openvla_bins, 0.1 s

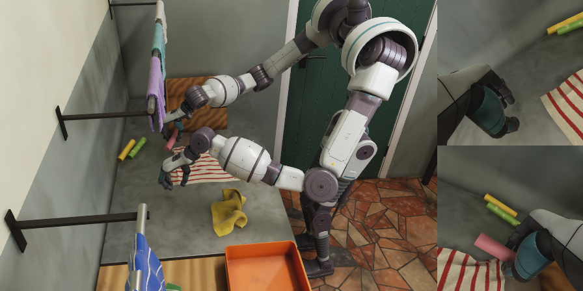R -213 -37 1772, 0 79 61, -96 -16 22, 25, tips 22 35 153, 30 81 155, 6 81 154. L -170 152 1520, 2 80 60, 99 -8 7, 29, tips 21 -33 153, 30 -83 154, 6 -83 154. Base. Camera 1913, -1 -80 -60

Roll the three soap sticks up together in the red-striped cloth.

143 133 122 128 119 122 22 128 128 128 128 128 128 128 128 128 128 128 128 128 128 128 64 128 128 128 128 128 128 128 128 128 128 128 128
